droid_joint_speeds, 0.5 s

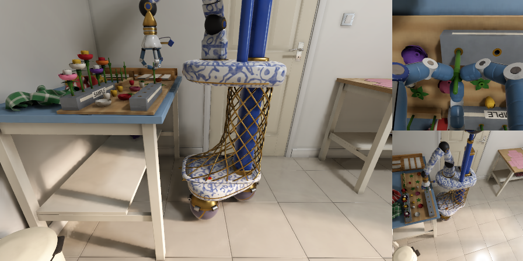R joints -54 23 -29 129 17 34 -46, 361 159 925, -2 -4 -100, 51 86 -4, 11, tips 0 -15 132, 11 6 132, -12 6 132. Torso joints 573. Base. Camera 167 1120 1015, -1 -92 -39, -100 1 1

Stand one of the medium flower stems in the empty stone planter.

[0.01, 0.01, 0.01, 0.00, 0.01, -0.01, -0.01, 0.88, 0.000, -0.015, 0.005, 0.018, 0.009, 0.008, -0.018, 0.012, 0.008, 0.000, 0.000, 0.000, 0.000]
